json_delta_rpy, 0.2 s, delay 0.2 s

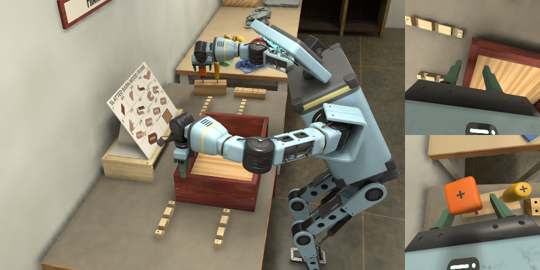R 635 -660 161, 4 -60 -80, -100 -6 0, 77. L 609 291 160, 1 -1 -100, -14 -99 1, 50. Base. Camera 390 1494 1117, 10 -83 -55, -99 -10 -3

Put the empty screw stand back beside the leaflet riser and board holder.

{"right": {"position": {"x": -1.0, "y": 16.5, "z": 21.4}}}
